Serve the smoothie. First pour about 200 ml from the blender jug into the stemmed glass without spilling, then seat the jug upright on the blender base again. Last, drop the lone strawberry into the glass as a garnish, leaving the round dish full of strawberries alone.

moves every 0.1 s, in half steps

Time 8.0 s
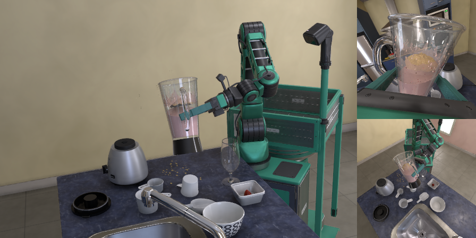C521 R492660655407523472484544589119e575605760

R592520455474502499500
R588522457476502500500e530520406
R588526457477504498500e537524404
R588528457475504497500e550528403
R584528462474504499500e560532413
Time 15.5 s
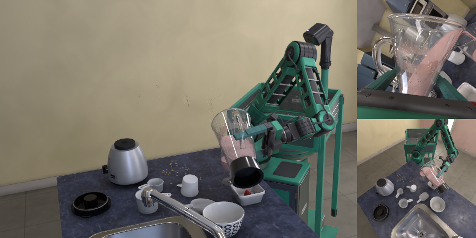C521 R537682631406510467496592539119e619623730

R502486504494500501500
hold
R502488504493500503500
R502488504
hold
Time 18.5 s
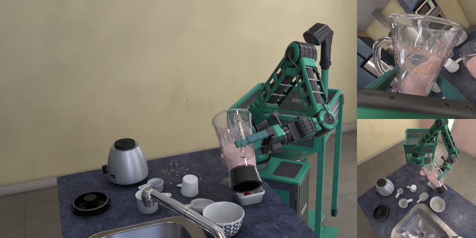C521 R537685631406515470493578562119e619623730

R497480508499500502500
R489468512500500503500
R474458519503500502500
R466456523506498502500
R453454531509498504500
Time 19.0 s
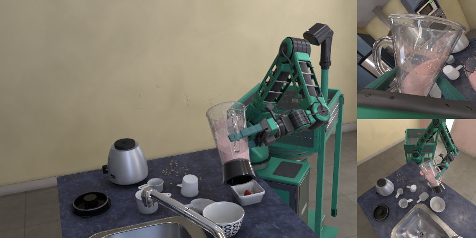C521 R531678634406517470492573568119e614619734

R443450535512498504500
R428446542516498504500
R423446546516496504500
R422450547516496504500
R422450547516496504500
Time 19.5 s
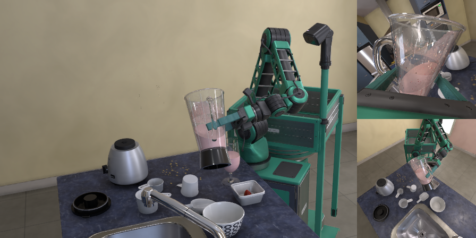C521 R511667645406520471487558580119e597610746

R419452548518498506500
R416454548518498506500
R415458550518496506500
R421460549515496506500
R419462550517496507500
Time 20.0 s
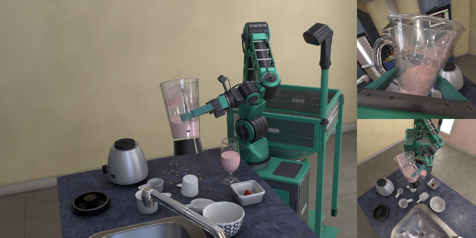C521 R488659657406522472483540590119e579605759

R418464549518496506500
R414468551518496506500
R415470550518496506500
R414474551518496506500
R417480551515496506500
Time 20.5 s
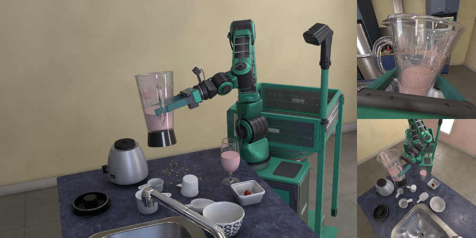C521 R464654669407524473478520595119e566604772

R417484551515496506500e495500494
R415488553515496506500e497500490
R418488552514494505500e504500484
R423490553512494504500e516498474
R427494551509496504500e521496464
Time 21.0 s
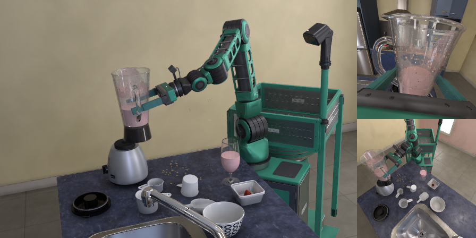C521 R441654683407524474474504596119e560605781

R440496543505496504500e525496451
R453500535503496502500e530494441
R466504530e533494430
R481508516e536494420
R495508511e538494416
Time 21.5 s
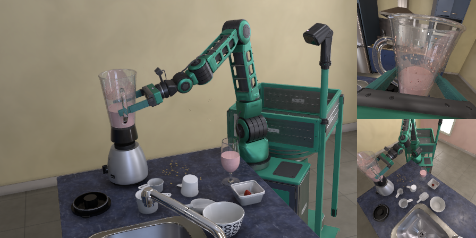C521 R428658690407524473472501596119e560605781

R505502504e537494421
Re535496427
hold
hold
hold
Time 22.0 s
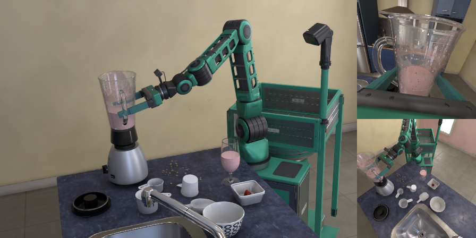C521 R428659690407524472472501596119e561605779

hold
R508486506500500503500
hold
hold
R508488503
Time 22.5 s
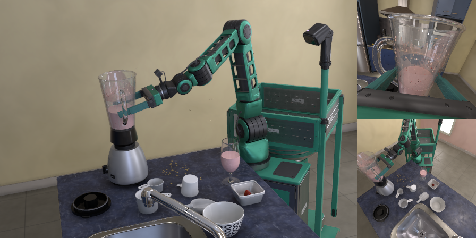C521 R428658690407524473472500596119e561605779

hold
hold
R510498507500500500500
R510508507
R508512506
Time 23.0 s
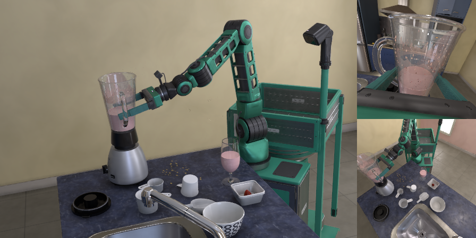C521 R428661690407525473472500596119e561605778

R508510506
R508508506
R507506507499500502500
R509498504
hold
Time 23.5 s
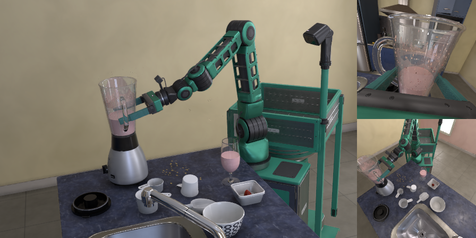C521 R428665690407524473472500596119e564604773

hold
R508490506
R505496506500500500510
hold
hold
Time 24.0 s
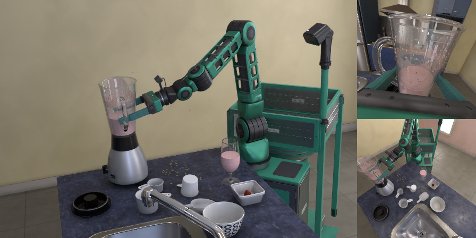C521 R428665690407524473472500596124e564604772

R508496506
hold
hold
hold
hold
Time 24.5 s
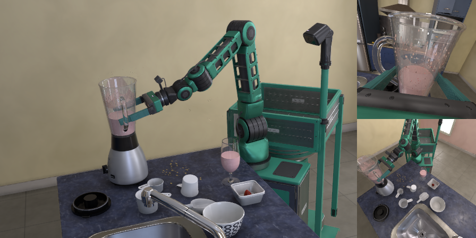C521 R428666690407525473472500596128e564604772

hold
R508494503
hold
hold
hold
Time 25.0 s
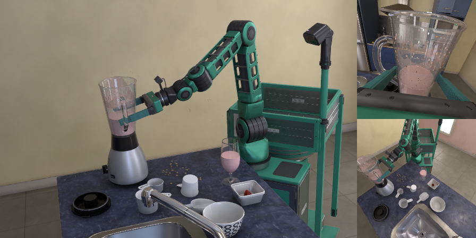C521 R428666690407525473472500596128e564604772

R523490509
R538490515e495500504
R552488520e479502529
R563484518e485504531
R571478524e498502523
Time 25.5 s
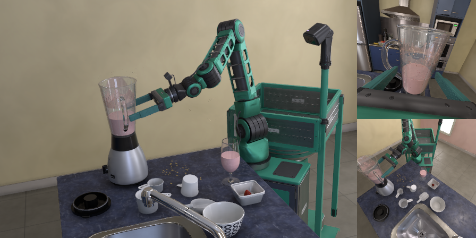C521 R437663692407524472471500596128e554607789

R571482524501500498500
R566484521
R548488515
R529494508
R514498505
